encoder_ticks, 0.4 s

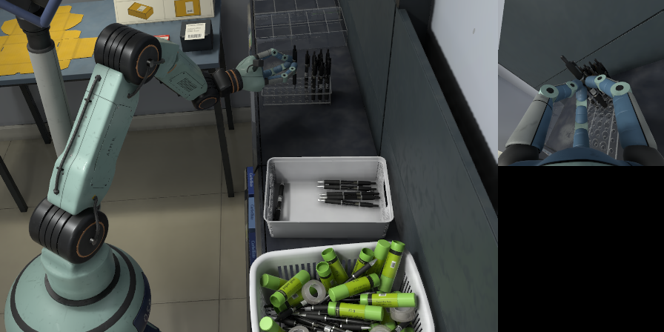R joints -60 34 107 -142 63 -47, 455 531 153, 90 44 -2, 14 -33 -93, 3, tips 0 -6 146, 14 8 147, -5 4 146. Torso joints 293. Base. Camera 434 -744 1012, -7 72 -69, 100 1 -8
1369,2431,3268,435,2765,1512,3,0,-6,146,14,8,147,-5,4,146,293,0,0,2048

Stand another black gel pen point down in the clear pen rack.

1395,2467,3246,291,2771,1539,0,0,2,143,5,3,142,3,-2,141,293,0,0,2048
